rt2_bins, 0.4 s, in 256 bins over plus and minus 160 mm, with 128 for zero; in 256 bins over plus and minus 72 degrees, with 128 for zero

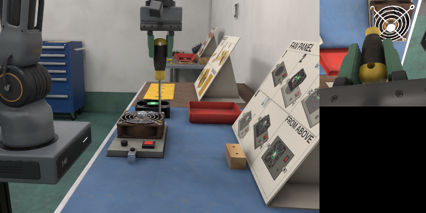R 443 -47 238, 0 1 -100, -98 -17 0, 31. Base. Camera 503 -768 288, -8 97 -25, 100 9 1

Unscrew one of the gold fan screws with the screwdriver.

0 128 127 124 128 128 128 196 128 128 128
